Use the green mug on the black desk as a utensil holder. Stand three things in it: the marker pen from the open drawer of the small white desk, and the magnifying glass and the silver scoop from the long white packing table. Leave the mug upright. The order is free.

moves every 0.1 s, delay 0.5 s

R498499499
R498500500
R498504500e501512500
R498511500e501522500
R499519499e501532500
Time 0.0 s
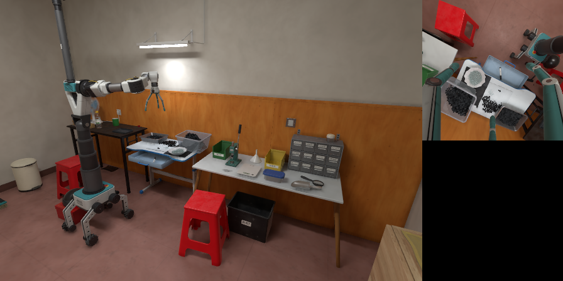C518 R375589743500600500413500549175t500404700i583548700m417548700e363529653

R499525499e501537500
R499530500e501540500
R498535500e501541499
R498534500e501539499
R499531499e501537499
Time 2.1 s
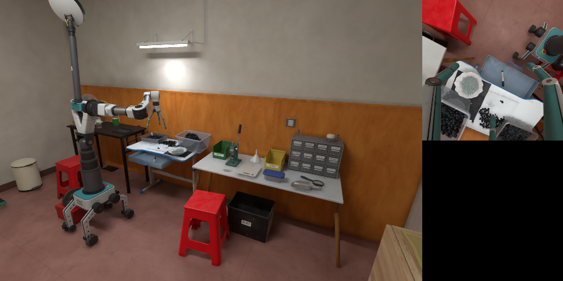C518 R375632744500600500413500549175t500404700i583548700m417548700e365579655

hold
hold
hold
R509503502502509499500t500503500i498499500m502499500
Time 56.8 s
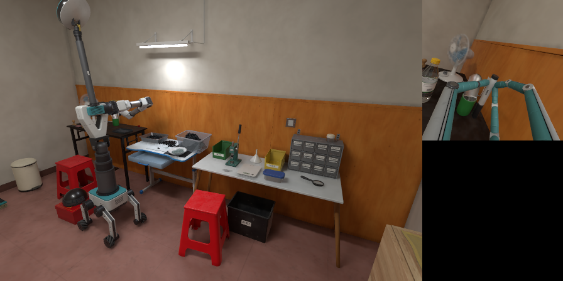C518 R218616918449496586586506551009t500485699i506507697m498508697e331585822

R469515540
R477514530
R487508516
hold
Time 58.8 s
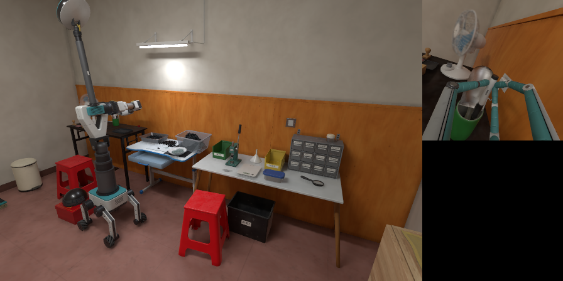C518 R192635954436509577577507563009t500485699i506507697m498508697e298596838

R500525499500501499500
R500517499
hold
hold
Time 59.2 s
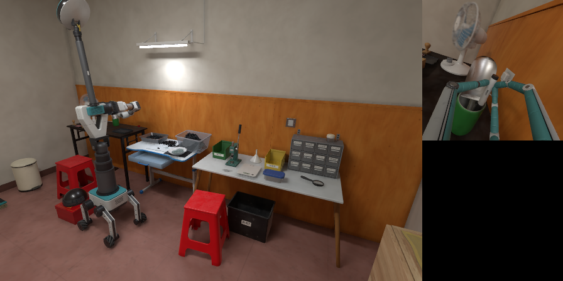C518 R192644956436509576577507563009t500485699i506508697m498508697e294598839

hold
hold
hold
hold
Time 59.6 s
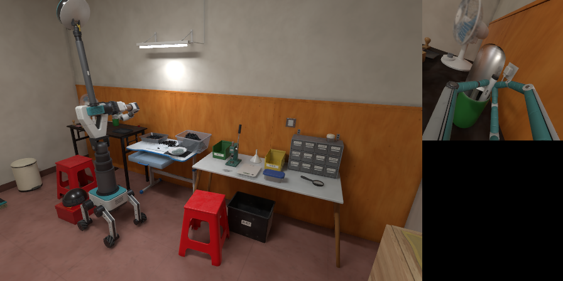C518 R192652956437510577577507563009t500485699i506508697m497508697e290602839

R500497496
hold
hold
hold
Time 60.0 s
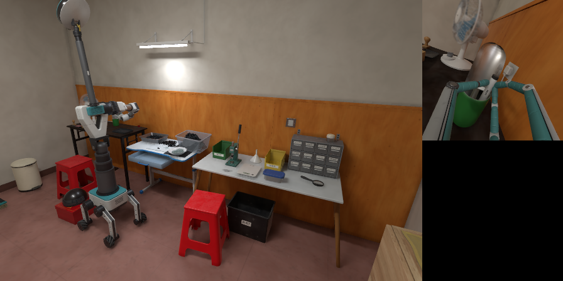C518 R192652956437510577578507563009t500485699i506508697m497508697e290602839

Rt500515495i489490494m511489493
Rt500505498i496497498m504496498
Rt500499500i501500500m499500500
Rt500499500i501500500m499500500
Rt500498500i502501500m499501500
Rt500498500i502501500m498501500
Rt500496500i503502500m497502500
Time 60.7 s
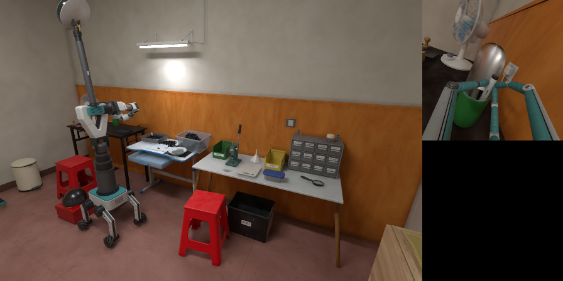C518 R192652956437510577578507563009t500485699i506508697m497508697e290602839

Rt500497500
Rt500499500i505501501m492502501
Ri506500501m491501501
R501498495i506500502m492500502
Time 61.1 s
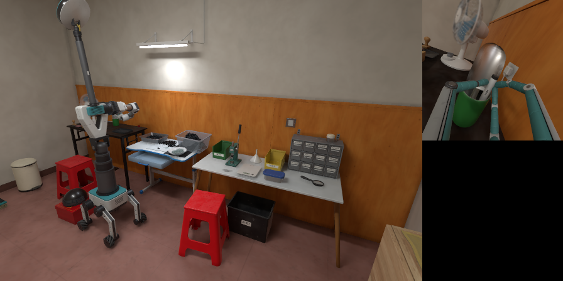C518 R192652956437510577578507563014t500482699i508509697m495509697e290602839

R507497489i504500501m495499501
R513495481t500500501i503500501
R518493475500499500500
R517491470500498500500m499500500
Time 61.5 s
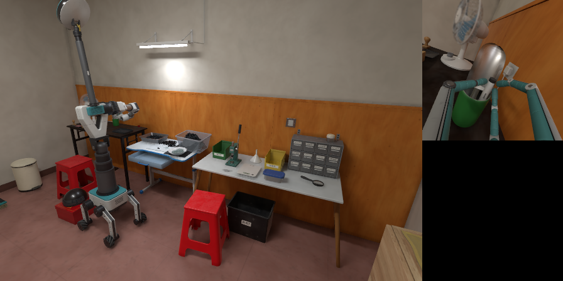C518 R192652956437510577578507563022t500479699i512510698m489511698e290602839

R513487462500496500500
R509482454500494500500
R507477447501491501500
R505475444501490501500
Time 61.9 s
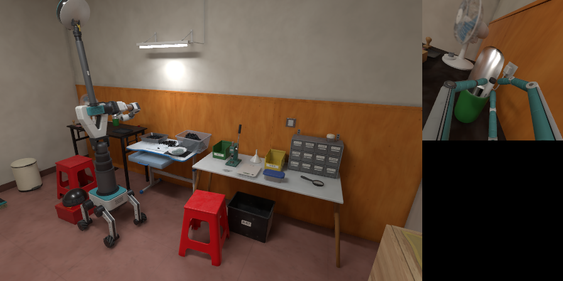C518 R195651953437510577578507563028t500479699i517510699m483510699e293602838

R504478450501491500500
R502482460500493500500
R501489475
hold
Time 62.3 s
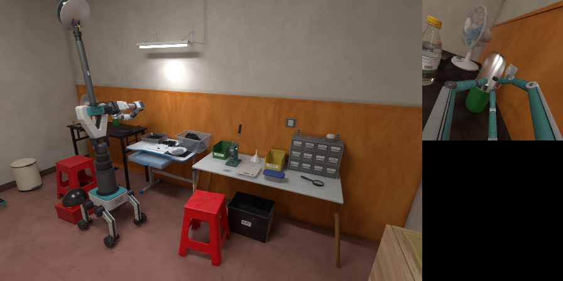C518 R199648941434510574575507566028t500479700i518510699m482511699e305597835

hold
hold
hold
R502499494493502507500t500497500i502502500m498501500
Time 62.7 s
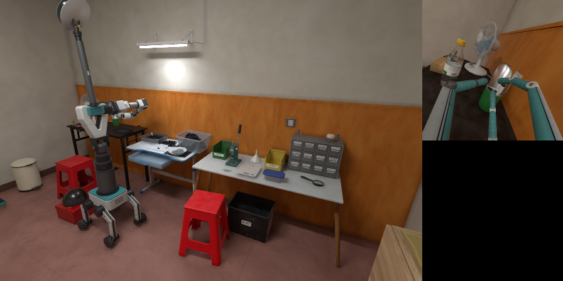C518 R200641925427510568568507573028t500479700i518510699m482511699e317591831

R504500489485505514500t500492500i507504500m493504500
R508502482475510523500t500487500i512507500m488507500
R510503477468513530500t500484500i515508500m485508500
R512503475463516534500t500483500i515509500m485509500
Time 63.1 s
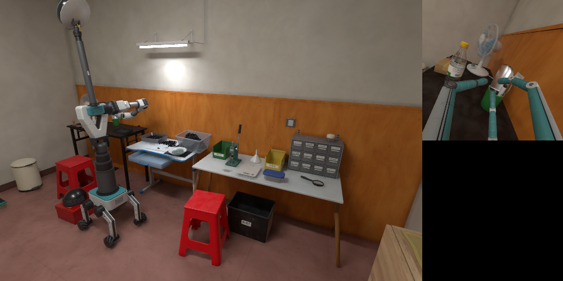C518 R200640923426510567567507574028t500479700i518510699m482511699e319590830

R513503475461518536500t500483500i515509500m485509500
R512503475461519535500t500483500i515509500m485509500
R512503475462521534500t500487500i512507500m488506500
R512502476462522533500
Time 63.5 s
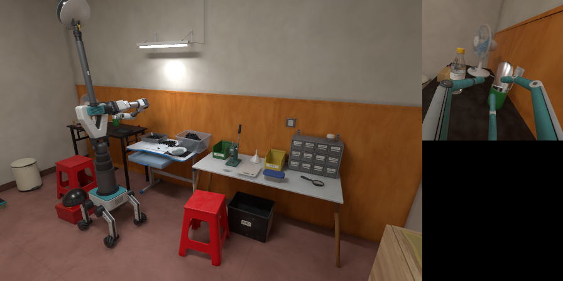C518 R201641920429510570569532565049t500469700i527516699m473516699e320589829

R511502476463524532500
R512502476463525531500m499501500e505501497
R512501476464526530500
R512501476464527528500
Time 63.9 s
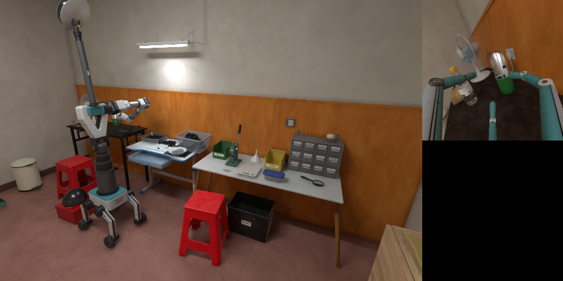C518 R206643912439516578554580525094t500446700i546527700m454527700e323588828

R512501476465528527500
R513501475465530525500
R513502475466531523500
R513502476466532520500
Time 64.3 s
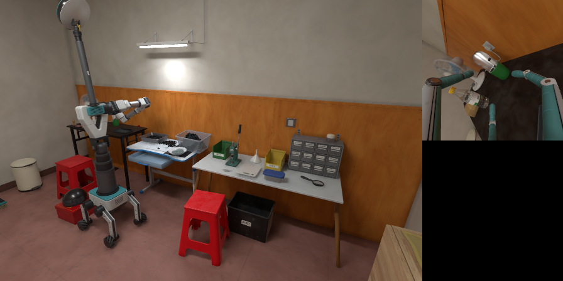C518 R210645906451528582523595481104t500442700i550529699m450529700e325586826

R513502476466532518500
R514502476467533516500
R514502476467534514500
R514502478468534511500
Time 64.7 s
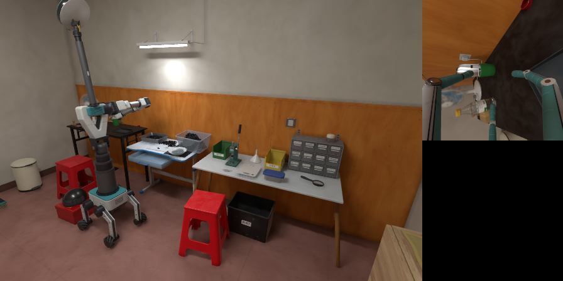C518 R216647897467552579474576440104t500442700i551529699m449529700e327586825

R513502479468534508500
R512502480468534505500
R512503481467533503500
R511502482468532502500
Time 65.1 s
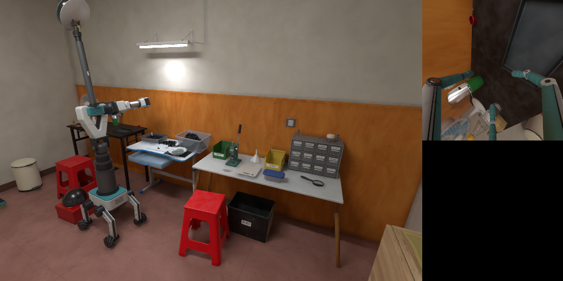C518 R222650888480574564436540434104t500442700i551529699m449529700e326586826

R510502484470530500500
R509501487476524499500
R506501490482518499500
R504500494489511499500e494498503
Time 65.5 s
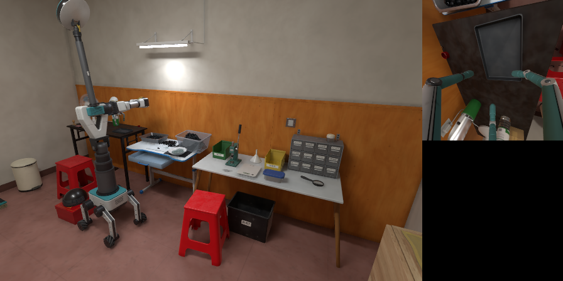C518 R227653880493592538411511457104t500442700i551529699m449529700e322586828

R502499496
hold
hold
hold
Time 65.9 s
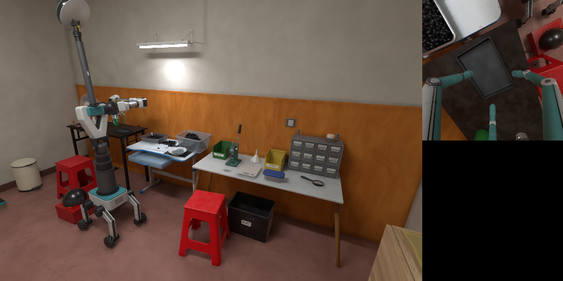C518 R230654873500600507401500487104t500442700i551529699m449529700e316587832

hold
hold
R501498499
R501499500
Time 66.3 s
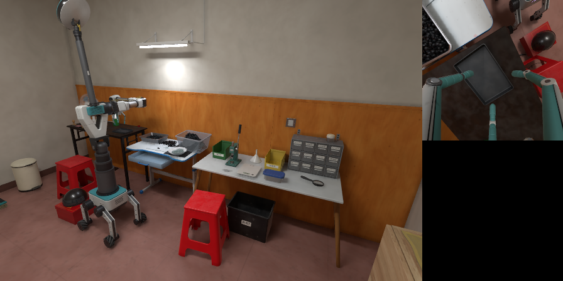C518 R231655872500600500400500494104t500442700i551529699m449529700e314587832

hold
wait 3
B497500499
B493501497
B487502494
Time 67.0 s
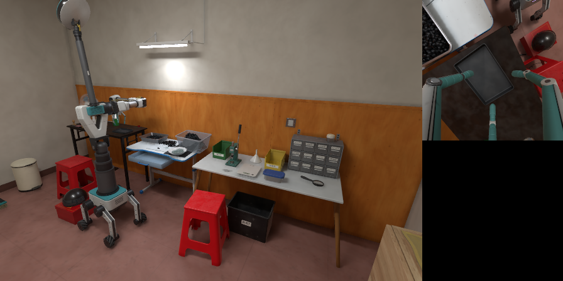C518 R231655872500600500400500494104t500442700i551529699m449529700e314587832

B481503492
R501498498 B476503490
B471504487
B466505485
B461506483
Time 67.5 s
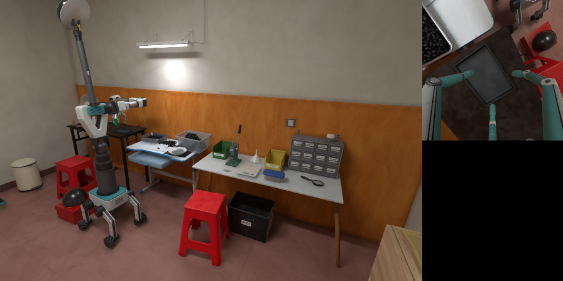C518 R233655872500600500400500494104t500442700i551529699m449529700e316587831

B457506481
B452507478
B448508477
B444509475
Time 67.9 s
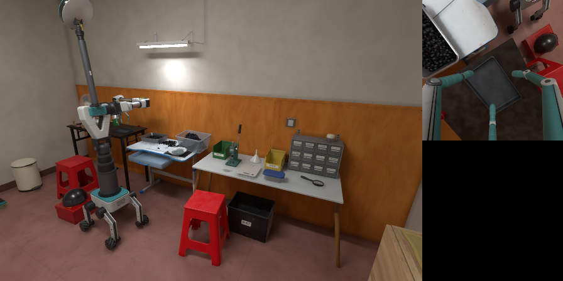C518 R246655866500600500400500497104t500442700i551529699m449529700e328587823

B441509474
B437510472
B434510471
B432511469
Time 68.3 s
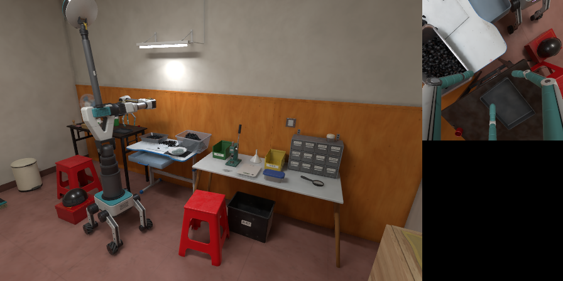C518 R269655855500600500400500503104t500442700i551529699m449529700e349587808

B430511469
B428512468
B426512467
B425512466
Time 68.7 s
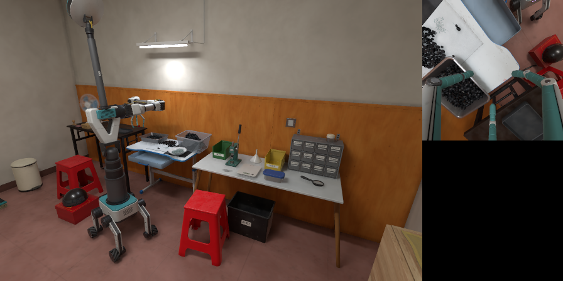C518 R301655838500600500401500510104t500442700i551529699m449529700e376587785

B425512466
B424513467
B424513467
B425512467
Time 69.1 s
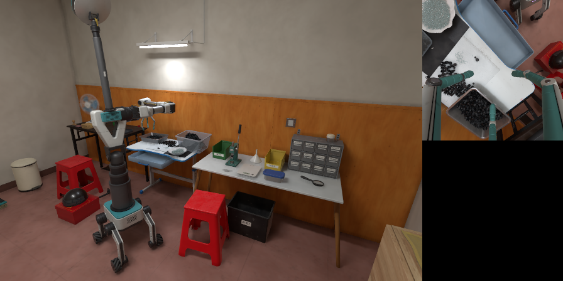C518 R336655814500600500402500519104t500442700i551529699m449529700e407587754

B426512466
B427512467
B429511468
B431511469
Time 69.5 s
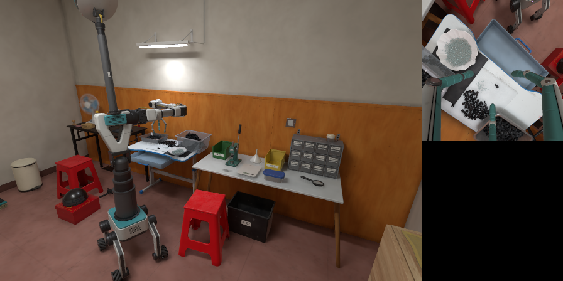C518 R372655785500600500404500529104t500442700i551529699m449529700e436587718

B433511470
B436510472
B439509473
B443509474
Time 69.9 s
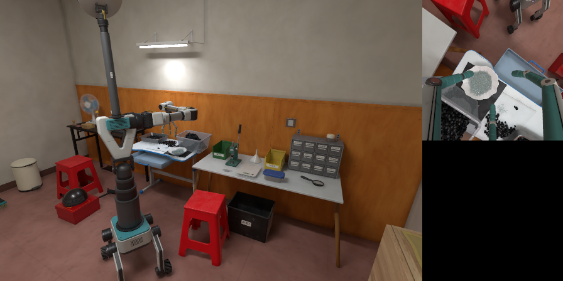C518 R405655752500600500408500538104t500442700i551529699m449529700e462587679

B447508476
B451508478
B454507480
B459506482
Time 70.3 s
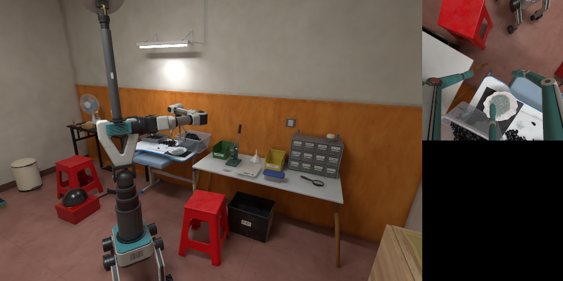C518 R431655720500600500411500546104t500442700i551529699m449529700e481587643

B464505484
B469505486
B474504488
B479503491
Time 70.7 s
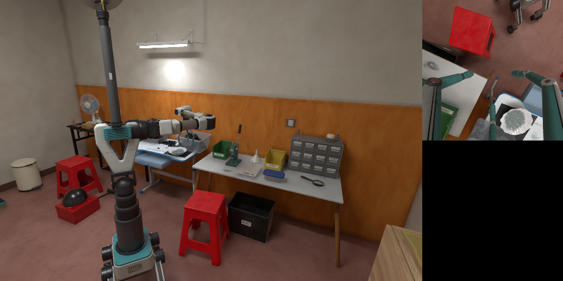C518 R450655693500600500415500552104t500442700i551529699m449529700e495587612

B484502493
B490501496
B496500498
B497496497
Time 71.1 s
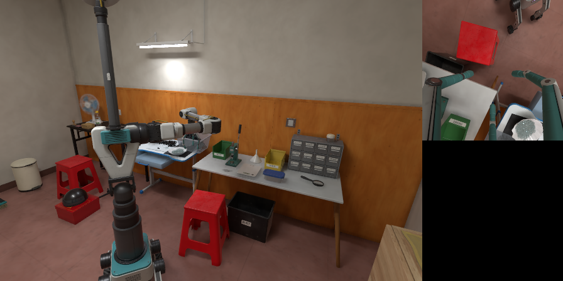C518 R462655673500600500418500557104t500442700i551529699m449529700e503587590

B492489493
B485479488
B478469483
B472461479
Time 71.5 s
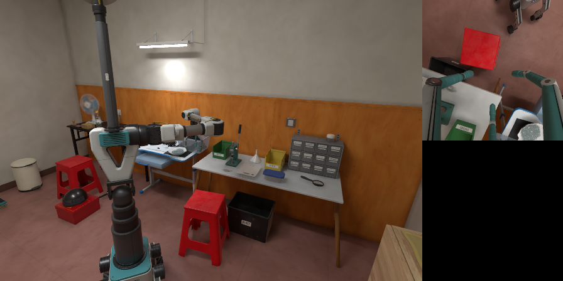C518 R467655664500600500419500558104t500442700i551529699m449529700e506587581

B467455475
B464451472
B461448470
B460447468
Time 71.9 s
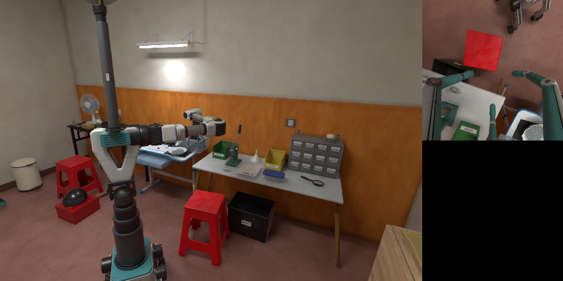C518 R474654661501600500420501560104t500442700i551529699m449529700e513587576

B459447468
B461449470
B464452472
B469457475
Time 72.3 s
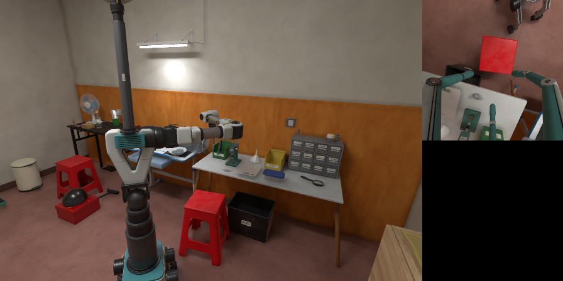C518 R508655647500600500425500566104t500442700i551529699m449529700e539587560

B474464479
B480472484
B486481489
B493491494
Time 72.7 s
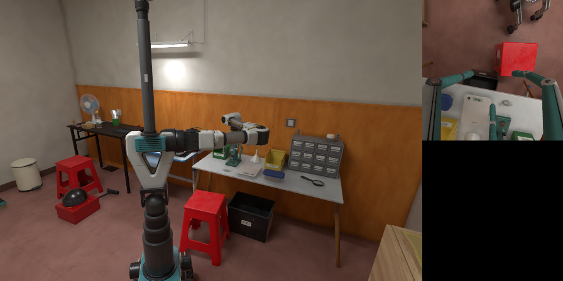C518 R547655625500600500431500572104t500442700i551529699m449529700e569587536

B498496498
B501493500
B501486501
B501477501
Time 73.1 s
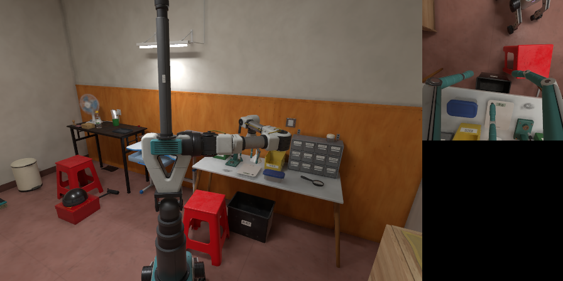C518 R571655610500600500435500576104t500442700i551529699m449529700e589587518

B501470501
B501464500
B501459500
B501454501
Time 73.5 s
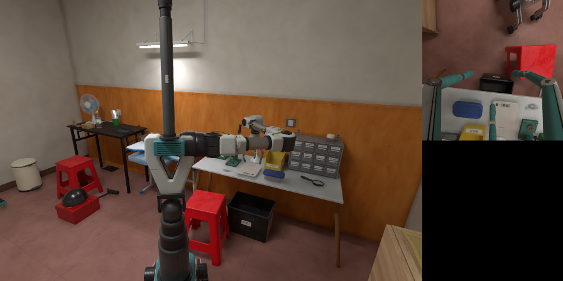C518 R576654606501600500436501577104t500442700i551529699m449529700e593587515

B501450501
B501445501
B501441501
B501438501
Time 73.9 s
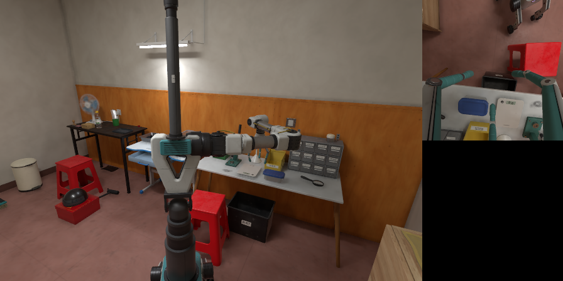C518 R588655608500600500436500577104t500442700i551529699m449529700e605587517

B502436500
B502435500
B502434501
B501434501
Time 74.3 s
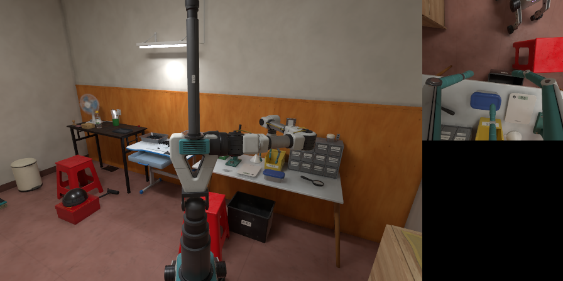C518 R609655610500600500436500577104t500442700i551529699m449529700e626587519

B501434501
B501436501
B502438501
B502441501
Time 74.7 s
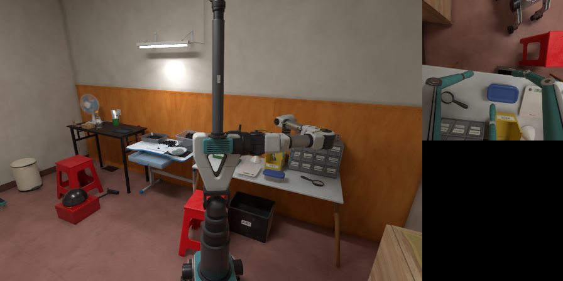C518 R632655613500600500436500577104t500442700i551529699m449529700e652587523

B502445501
B501450500
B501455500
B501460500
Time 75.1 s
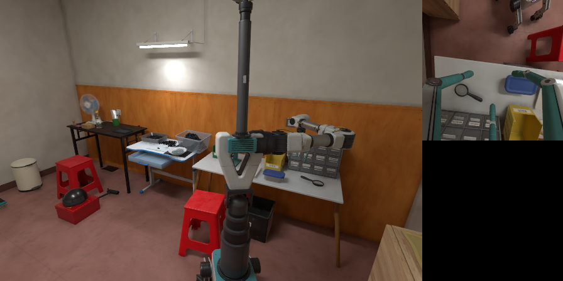C518 R663655617500600500436500577104t500442700i551529699m449529700e680587527

B501465501
B500472501
B500479500
B500486500
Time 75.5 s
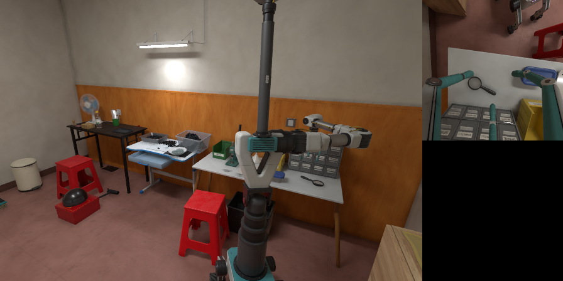C518 R684655621500600500435500576104t500442700i551529699m449529700e703587530

B500492500
hold
hold
hold
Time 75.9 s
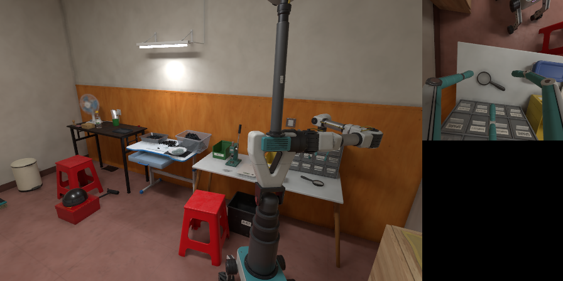C518 R701655623500600500435500576104t500442700i551529699m449529700e718587532

hold
hold
R505510503
R509522507
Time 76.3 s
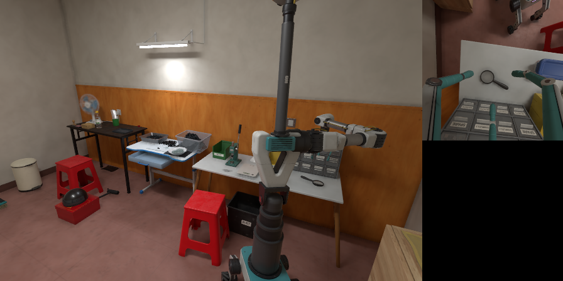C518 R705655623500600500435500576104t500442700i551529699m449529700e722587533

R515538511
R518548514
R520554516
R520556516
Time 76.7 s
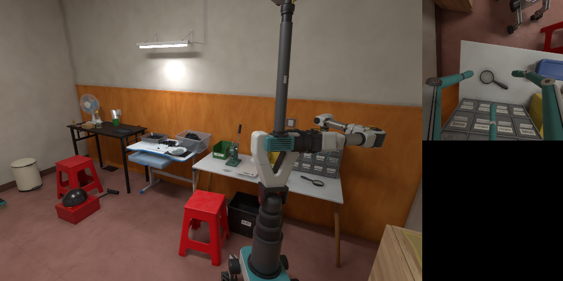C518 R704655623500600500435500576104t500442700i551529699m449529700e722587533

R518558514
R515559511501500500500
R510560508
R507557505
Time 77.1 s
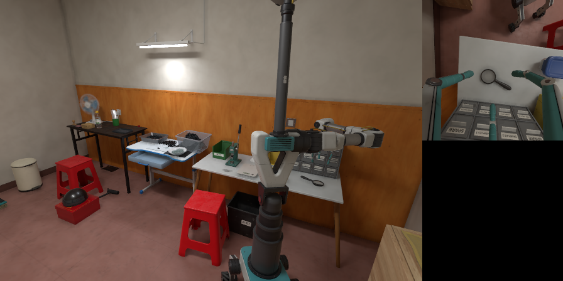C518 R709666627500600499435501576104t500442700i551529699m449529700e722588535

R503548502
R501537500
R500521499
R499509499
